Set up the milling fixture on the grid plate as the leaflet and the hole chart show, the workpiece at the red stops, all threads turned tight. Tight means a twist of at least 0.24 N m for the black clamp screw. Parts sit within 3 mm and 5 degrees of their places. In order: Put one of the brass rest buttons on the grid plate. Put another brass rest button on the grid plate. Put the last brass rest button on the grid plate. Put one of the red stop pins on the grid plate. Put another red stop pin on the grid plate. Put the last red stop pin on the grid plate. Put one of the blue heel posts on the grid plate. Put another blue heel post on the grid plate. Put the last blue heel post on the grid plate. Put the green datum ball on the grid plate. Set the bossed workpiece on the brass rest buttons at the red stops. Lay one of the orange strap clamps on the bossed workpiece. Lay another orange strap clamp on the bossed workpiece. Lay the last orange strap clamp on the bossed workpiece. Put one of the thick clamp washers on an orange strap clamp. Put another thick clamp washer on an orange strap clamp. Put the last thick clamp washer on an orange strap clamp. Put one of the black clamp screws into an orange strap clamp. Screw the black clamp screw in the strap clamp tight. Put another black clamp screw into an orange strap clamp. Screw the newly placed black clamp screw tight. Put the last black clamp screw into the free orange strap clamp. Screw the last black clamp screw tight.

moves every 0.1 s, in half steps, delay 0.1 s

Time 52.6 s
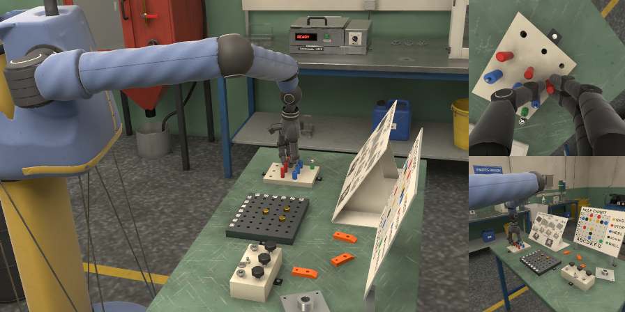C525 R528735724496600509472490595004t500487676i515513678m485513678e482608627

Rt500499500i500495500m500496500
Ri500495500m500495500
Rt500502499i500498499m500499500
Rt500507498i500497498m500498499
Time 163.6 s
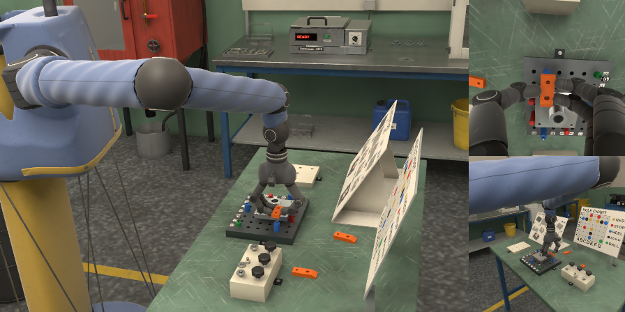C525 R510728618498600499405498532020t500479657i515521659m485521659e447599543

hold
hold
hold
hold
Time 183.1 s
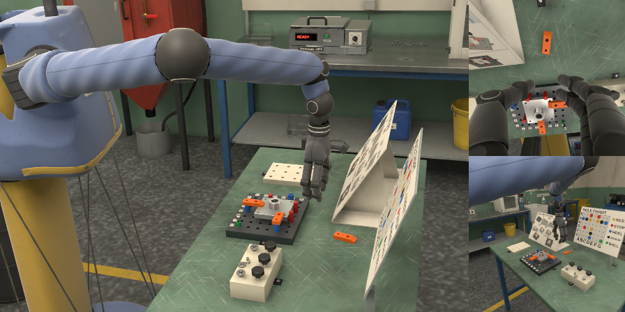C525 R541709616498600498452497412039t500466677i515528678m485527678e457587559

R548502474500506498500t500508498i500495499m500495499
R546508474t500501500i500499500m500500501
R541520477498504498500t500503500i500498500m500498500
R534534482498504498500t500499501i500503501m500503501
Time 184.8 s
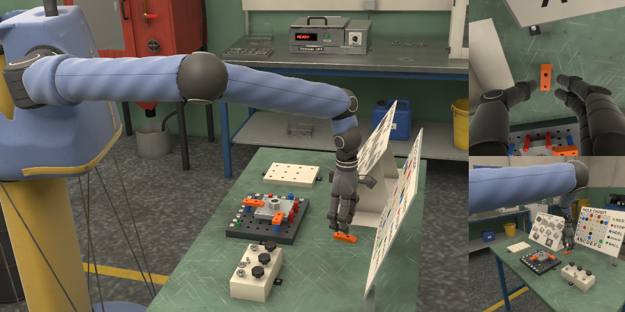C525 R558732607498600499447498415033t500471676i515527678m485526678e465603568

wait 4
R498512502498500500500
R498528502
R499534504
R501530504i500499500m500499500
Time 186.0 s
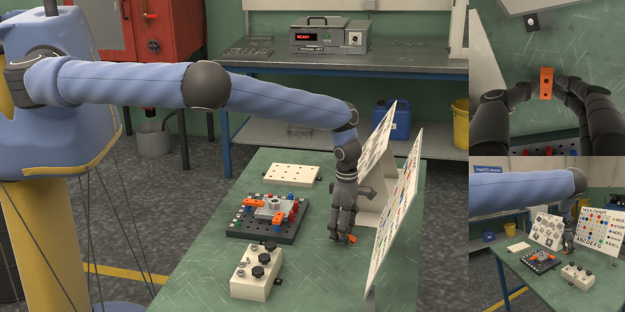C525 R558741607498600498447497415029t500473676i515525678m485525678e467609570

Rt500502501i500496500m500496500
Rt500503501i500495500m500495500
R496500501498500500500t500504500
Rt500505500i500495500m500495500
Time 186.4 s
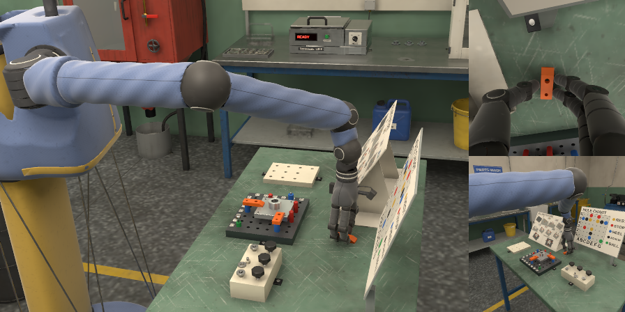C525 R558741608499600498447498415024t500475677i515521678m485521678e467609570

Rt500505500i500495500m500495500
Rt500502499i500499499m500498499
Rt500506497i500496498m500496498
Rt500511496i500493497m500493497
Rt500512496i500492497m500492497
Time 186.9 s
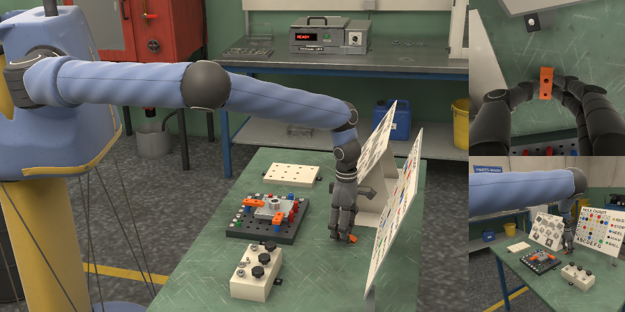C525 R558741607499600498447498415020t500477676i515519678m485519678e467609570

hold
Rm500492497
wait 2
R498490498
R498480498498498500500
R498464502
R497450505
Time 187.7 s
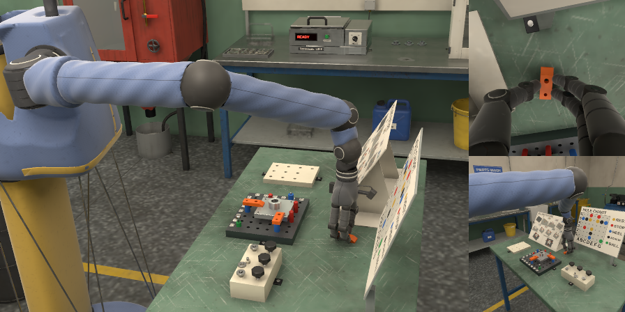C525 R558739607498600498448497415019t500478676i515519677m485519678e466608569

R498430502e499462506
R498412502500502502500
R495400507500510502500
R488400516500520500500
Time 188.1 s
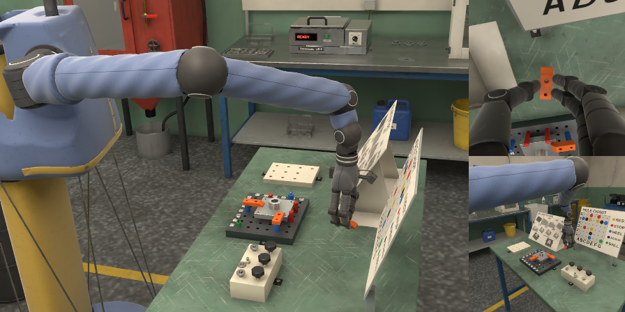C525 R558726607498600497448497415019t500478676i515519677m485519678e465599569

R470420537500536500500
R449446561500548502500e491472497
R439472573500556502500e497476505
R436490579498560500500e498494500
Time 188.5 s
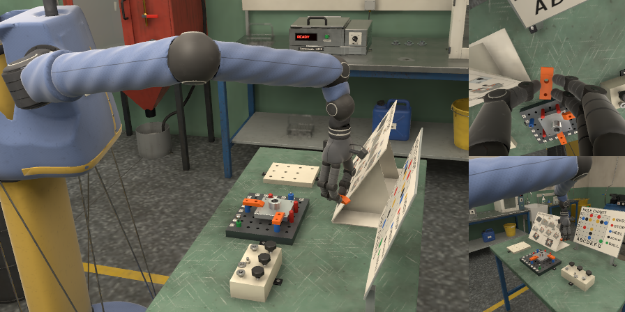C525 R552709614498600498428497431019t500478676i515519677m485519678e461590566

R432498582500564500500e501514496
R432498582500564502500e504518499
R433498584500566502500e506498511
R433500584500564500500e507490517
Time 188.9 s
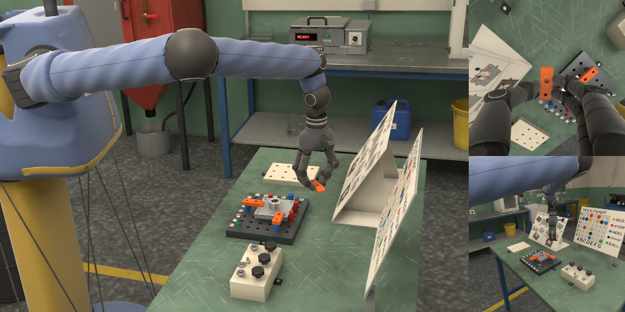C525 R538708631498600498404498471019t500478676i515519677m485519678e461589565

R434508582500560500500e510488523
R437524575500556502500e514504522
R456548552502544502500e517530516
R478570526502532502500
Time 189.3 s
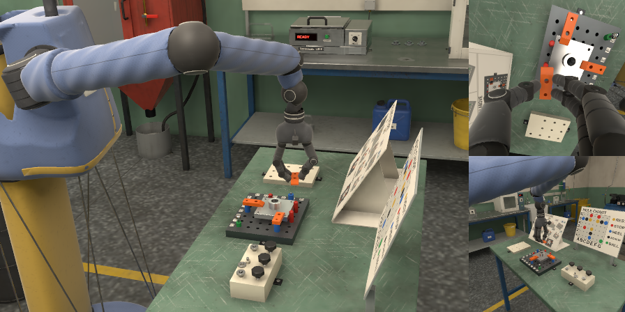C525 R524711648498600498401498517019t500478676i515519677m485519678e462586569

R491564509502518500500
R496542503500506500500
R496518503
hold
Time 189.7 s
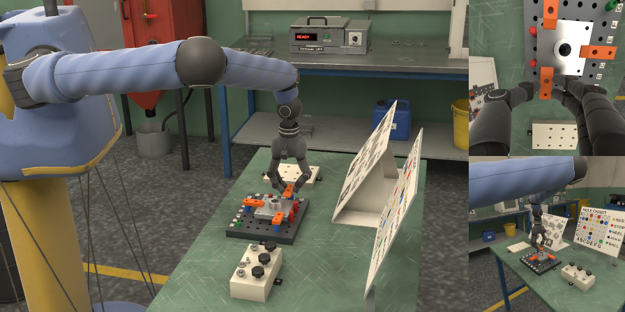C525 R521724651497600499405498532019t500478676i515519677m485519678e465595570

hold
R498496500
hold
hold
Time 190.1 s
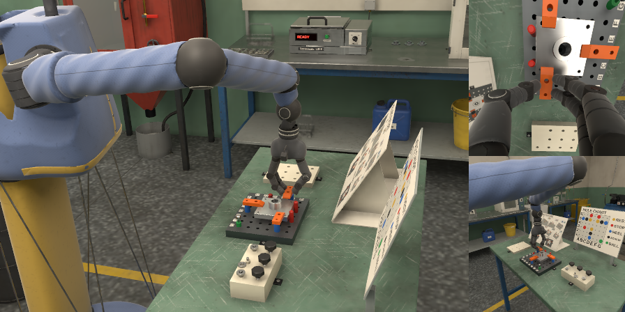C525 R521724651497600499405498532019t500478676i515519677m485519678e465596570

hold
R498498502
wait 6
R498498502
R501500506502500500500
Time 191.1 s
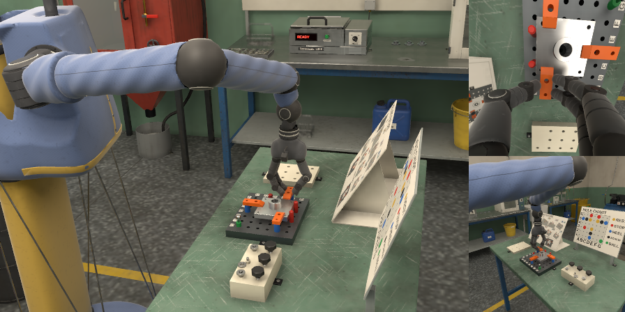C525 R521725651497600499405498532019t500478676i515519677m485519678e465596570

R501504506504498499500
R499506504
R496508503
R496508503
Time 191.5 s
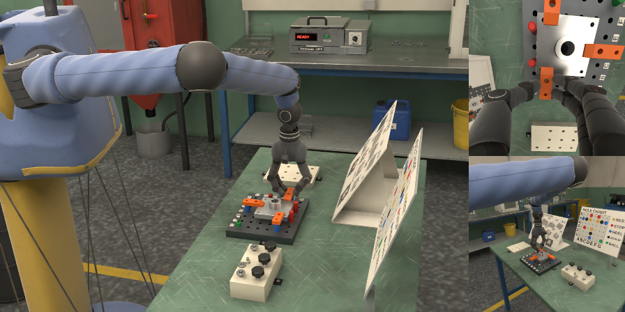C525 R521726652497600501405497531019t500478676i515519677m485519678e465597569

R498506502
hold
R498496502
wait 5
R498498502t500510497i500493498
Rt500504499i500497499m500497499
Rt500499500i500501500m500501500
Rt500498500i500502500m500502500
Rt500497500i500503500m500503500
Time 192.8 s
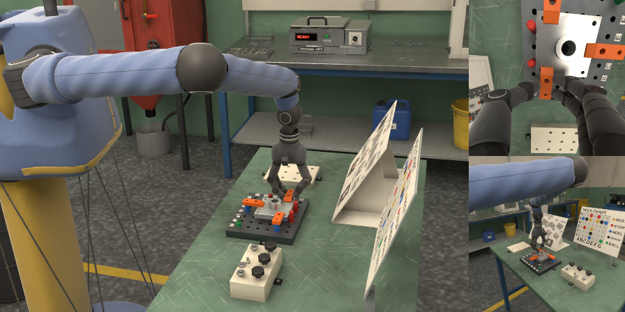C525 R521728652498600501405497531022t500476676i515520678m485520678e465598569

Rt500497500i500503500m500503500
hold
Ri500503500m500503500
Rm500503500
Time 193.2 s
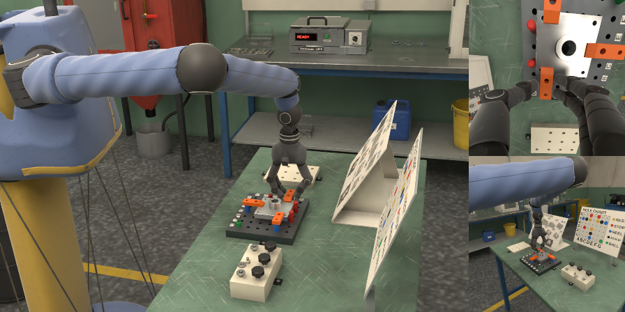C525 R521728652497600501405497531028t500473676i515523678m485523678e465599569

R498490502i500502500
R498480502
R496470503
R496464503
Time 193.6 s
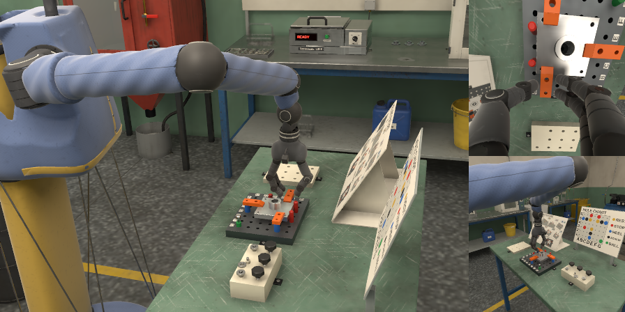C525 R521725652498600501405497531030t500473676i515525678m485526678e465598569

R498462502
R500466502
R498478502
R498490502
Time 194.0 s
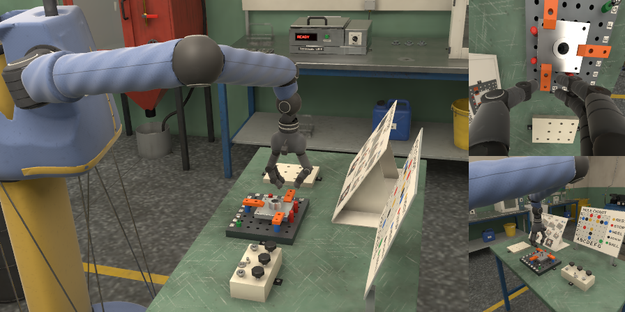C525 R521718652498600501405498531030t500473676i515526678m485526678e464594568

hold
hold
hold
Rt500494502i500506502m500505502
Rt500480505i500522505m500522505
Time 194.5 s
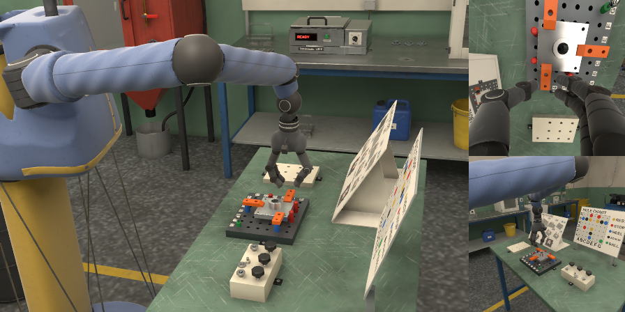C525 R521718652497600501405497531031t500473677i515526678m485526678e464593568

Rt500456505i500546504m500545504
Rt500448499i500549499m500549499
Rt500457495i500542495m500542495
Rt500479495i500523495
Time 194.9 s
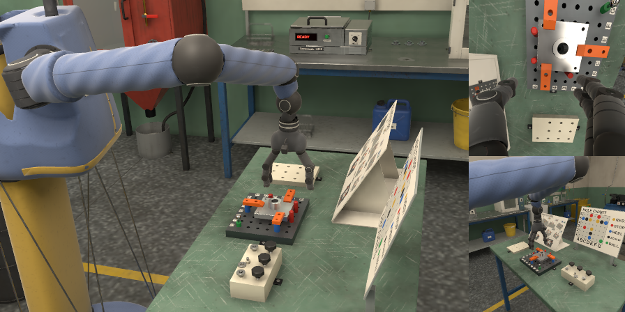C525 R521718652497600501405497531141t500417680i515580681m485580681e464593568

Rt500490497
hold
Rt500500499i500499499m500499499
R495488497500498500500t500510500i500491500m500490500
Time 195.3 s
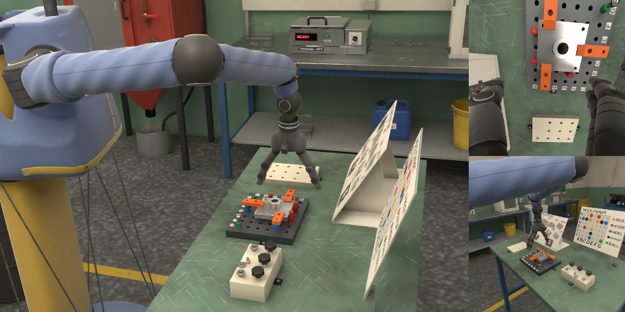C525 R521718652497600501405497531153t500407677i515590678m485590679e464593568

R492478487500494500500t500512500i500488500m500489500
R485476472500492500500t500511499i500489499m500490499
R479482461498490500500t500508499i500489499m500490499
R477490455498488500500t500506500i500489500m500490500e476488465
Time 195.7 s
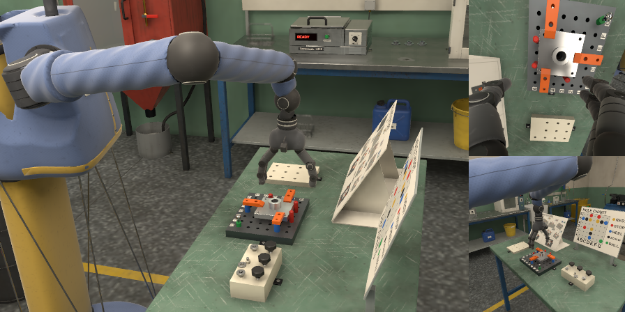C525 R519715647498600501404497526132t500422677i515576678m485577678e461591565

R477496455500488500500t500506500i500487500m500488500e474492462
R477496457500488500500t500507500i500487500m500488500
R477496455500488500500t500507500i500488500m500489500
R477496455500486500500t500508500i500487500m500488500
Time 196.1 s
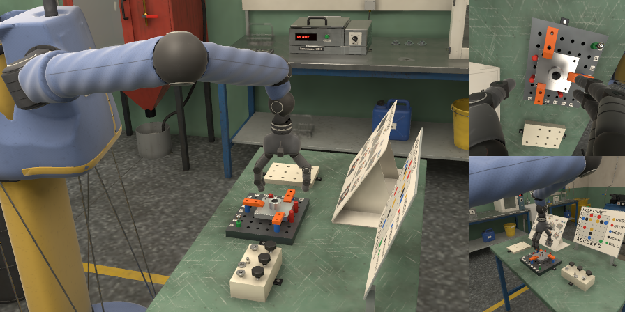C525 R514714636498600501401498516106t500431677i515558678m485561678e454588555

R477498455498486500500t500508500i500487499m500488500
R477498455498486500500t500509500i500488494m500488498
R479496455500484500500t500510500i500488488m500488492e470492466
R478496453500484500500t500510499i500487484m500488486e468492465
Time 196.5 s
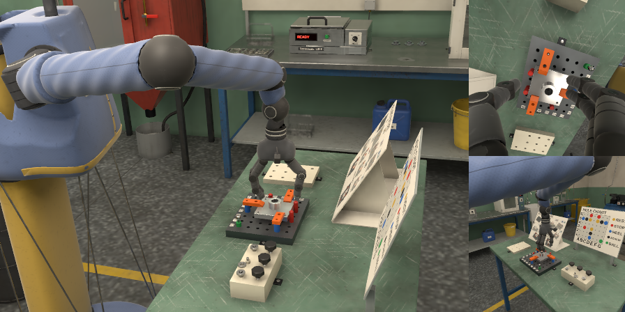C525 R510714626498600500400498506083t500440677i515543674m485547677e449588549

R477496455498486500500t500509500i500489489m500488485
R476498453498486500500t500511493i500490494m500489490
R477498455500484500500t500512488i500491498m500490495
R477496455500484500500t500512485i500494500m500491499
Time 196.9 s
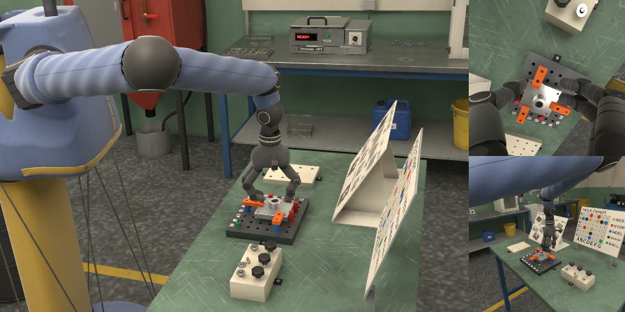C525 R505714616498600500400498495053t500454673i515529660m485531661e442586541

R477496455498486500500t500512489i500495500m500495500
R477496455498486500500t500509494i500495500m500495500
R477498455500486500500t500507498m500495500e464500467
R477498455500486500500t500505499
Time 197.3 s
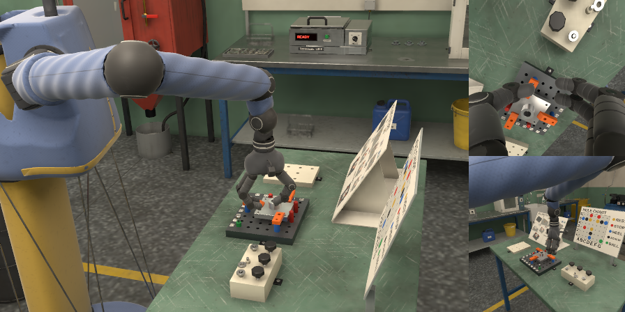C525 R500714604498600500402498482030t500470659i515521660m485523660e432586532

R477496455500486498500t500506500m500498500
R477496455498486498500t500502500
R476496453498486500500t500503499i500498499m500498499
R479500455500486500500t500504500i500500501m500499500
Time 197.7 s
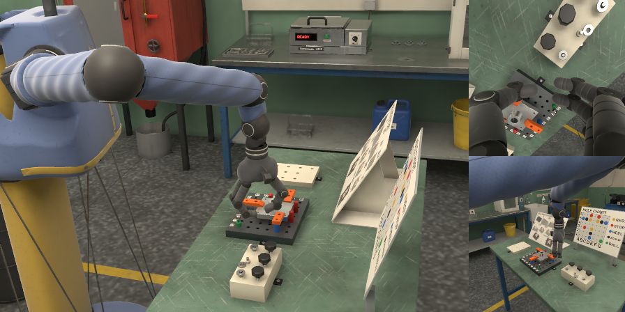C525 R496714595499600499404499473024t500474659i515521660m485521660e425586526

R479502457500488500500t500503499i500498499m500498499e463504474
R477510459498490500500t500501500i500501500m500501500
R480518463498490500500t500501500
R486528476500492500500
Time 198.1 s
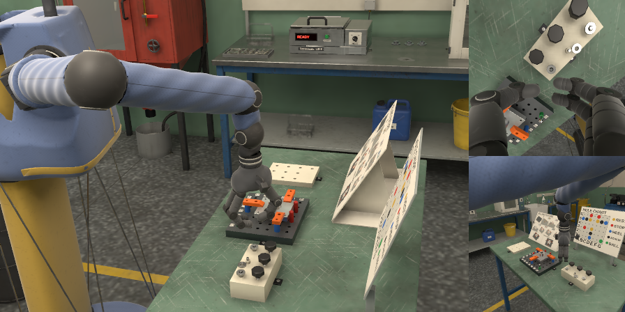C525 R491716585499600499407499464020t500477658i515520660m485520660e417587520

R494530489500494500500
R498522498
hold
hold
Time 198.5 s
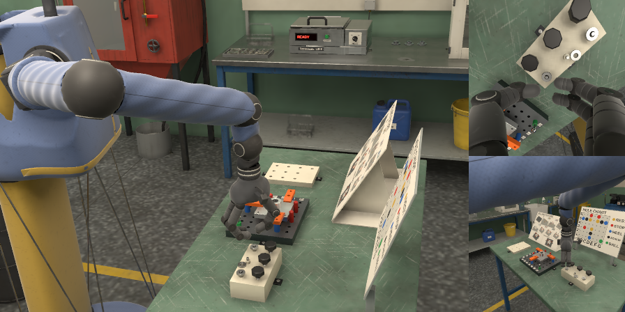C525 R490721582499600499408499460021t500478658i515521660m485520660e416591518

hold
hold
hold
hold
hold
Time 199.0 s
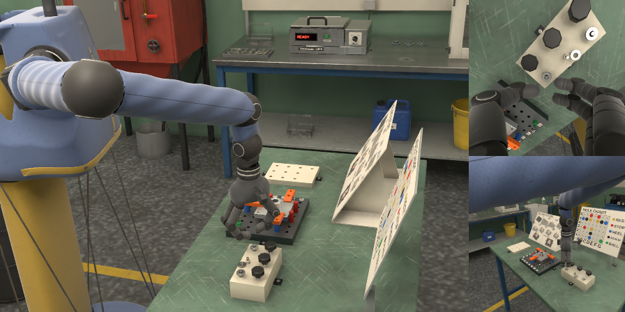C525 R490721582499600499408499461021t500478658i515521660m485520660e416591518

hold
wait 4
R498512502
R498528502
R498534500
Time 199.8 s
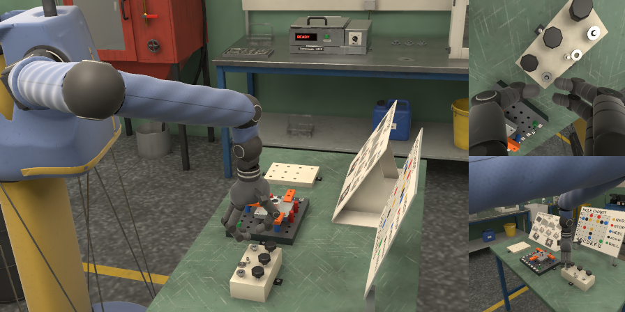C525 R490724583499600499408499461021t500478658i515521660m485520660e416591518

R498532500
R496524503
R499514504
Re499516496
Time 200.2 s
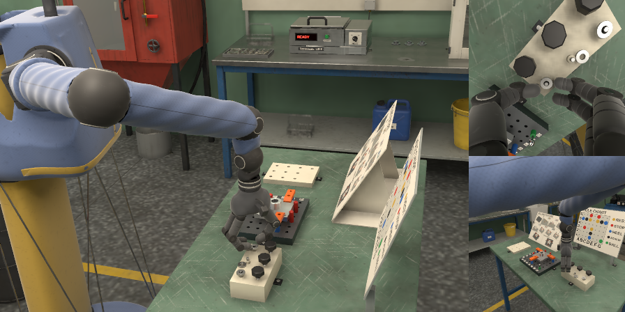C525 R490730582499600499408499461021t500478658i515521660m485520660e418595519

hold
hold
R498496502t500504500i500496500m500496500
Rt500501500i500499500m500499500
Rt500503499i500498499m500498499
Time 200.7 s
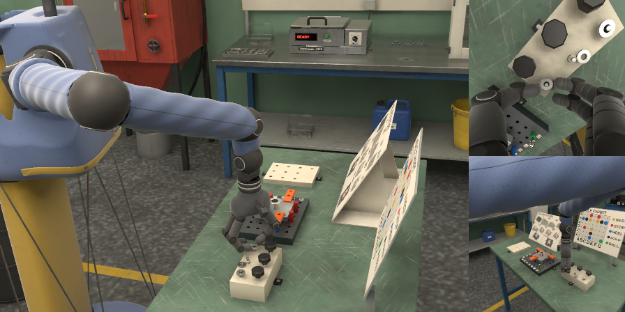C525 R490731582499600499408499461019t500479658i515520660m485520660e418597518

Rt500499500i500500501m500500501
R498498502t500501500i500499500m500499500
Rt500502499i500498499m500498499
hold
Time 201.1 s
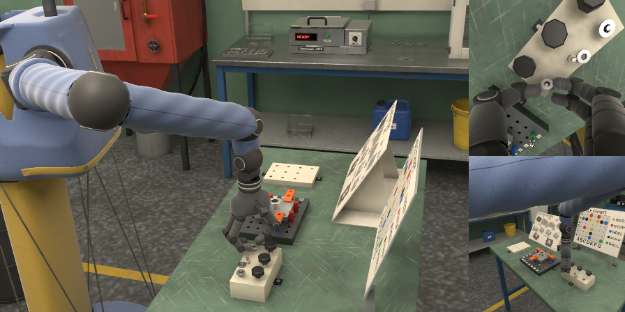C525 R490731582499600499408499461016t500480658i515519660m485518660e418597518

Ri500498499
Rm500499500
hold
Rt500502499
Rm500499500
hold
R498494502
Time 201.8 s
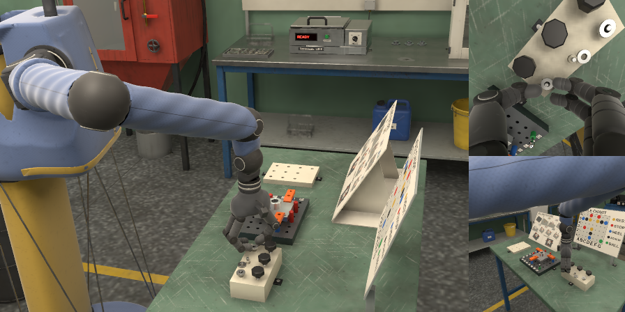C525 R490731582499600499408499460014t500481658i515518659m485516659e418597518

R498486502t500503499i500497500
R498478502
R499468506500498500500
R504462514m500499500
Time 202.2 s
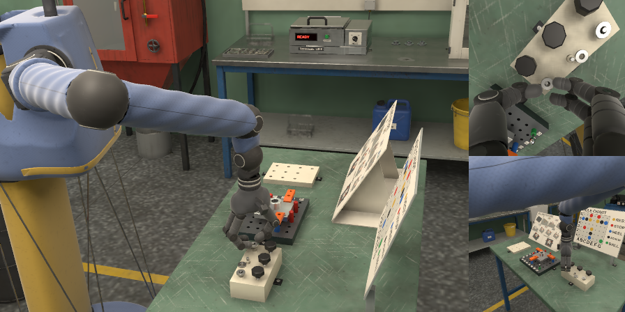C525 R490727583499600499408499460013t500481658i515518661m485515659e417595518

R517462540i500496498
R531468568
R543480590e572484555
R546490598e580488566
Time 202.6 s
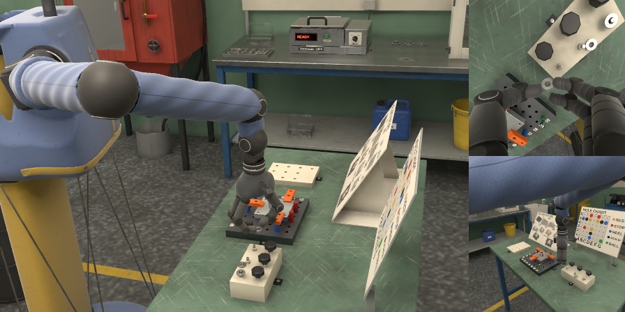C525 R495721593499600499408499460013t500481658i515518661m485515659e423593522

R545496600e575498565
R545498600e574508567
R541504593e567510564
R537510581t500502500e558512559
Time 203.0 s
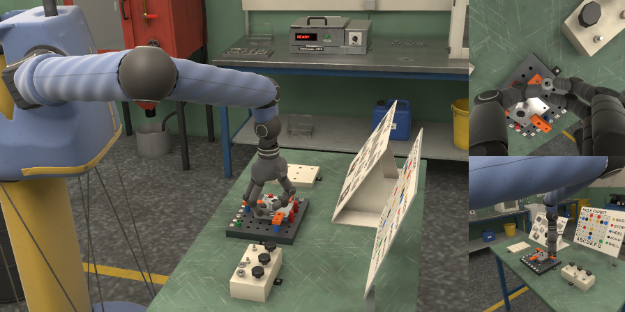C525 R506721614499600499408498460013t500481658i515518661m485515659e440591538

R523520553
R508526523
R501516506m500501501
R498504502t500501499i500497499
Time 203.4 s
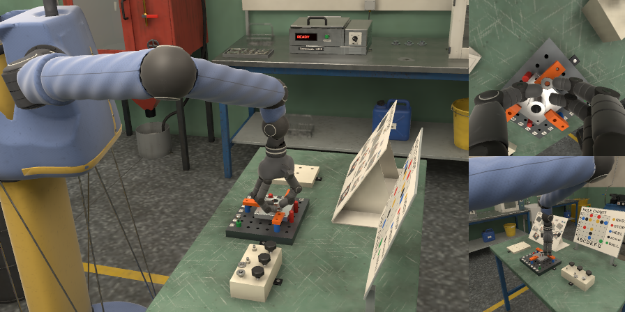C525 R510726623499600499408498460013t500481659i515518660m485515659e449593547

hold
hold
Ri500498499
hold
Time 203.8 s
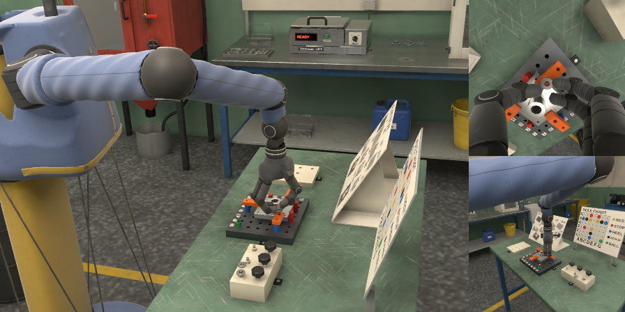C525 R510727623499600499408499460013t500481659i515518660m485515659e449594547

Rm500501500
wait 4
Rm500499500
hold
hold
R498502502498500498500
R498506502497500496500
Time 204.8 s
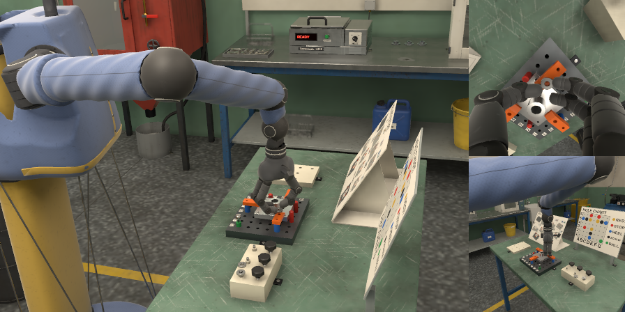C525 R510727623499600499408499460013t500481659i515518660m485515659e449594547

R499510504497500496500
R498508502497500496500
R498506502
R498504502m500501500
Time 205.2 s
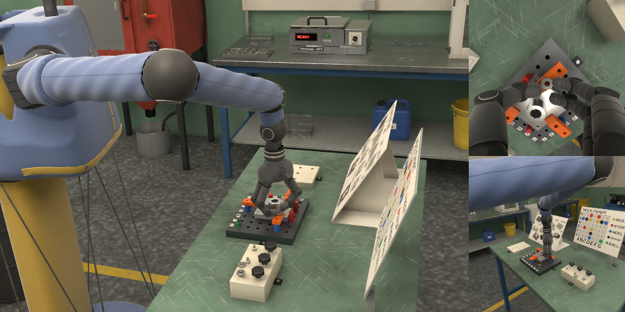C525 R510729623502600497409500460013t500481659i515518660m485515659e450595548

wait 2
Rt500502499m500499500
Ri500497499
Ri500498499
Rt500501500i500499500m500501500
Rt500499500i500501500m500502500
Rt500497500i500502500m500503500
Rt500497500i500503500m500503500
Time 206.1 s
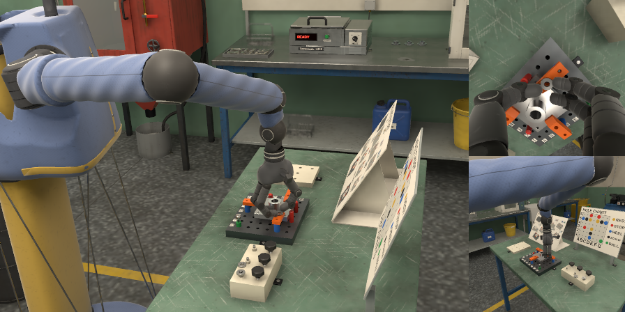C525 R510730623502600497408500460015t500480659i515518660m485516659e450596548

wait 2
Rt500499500m500501500
Rt500499500
hold
R498494502
R498482502
R495466497500498500500m500501500
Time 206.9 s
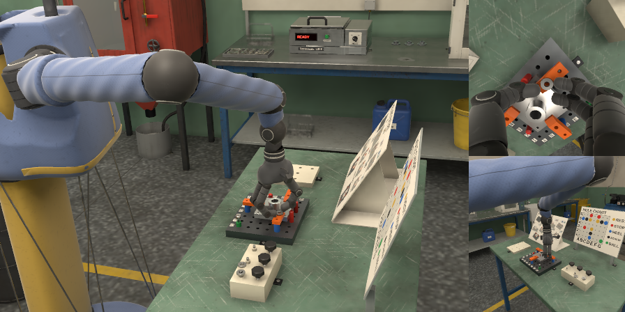C525 R510729623502600497408500460020t500477659i515520660m485519660e450596548

R486454478500494500500
R477450455500492500500e459470462
R466464428500490500500t500501500e445478448
R458484414500488502500e435494436
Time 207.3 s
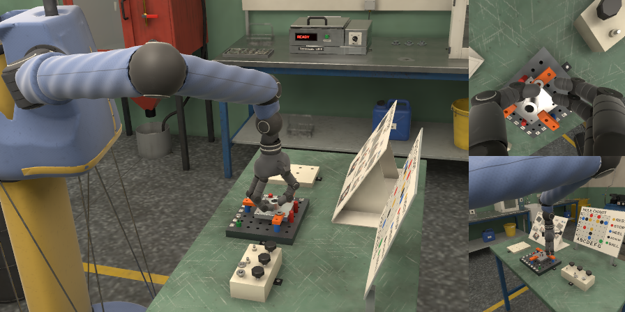C525 R507720616502600498410501455021t500477659i515521660m485520660e444590542

R456496404500486502500e428504431
R456496404500486502500e427506435
R456496404500486502500e423508438
R456496404500484502500e424508443
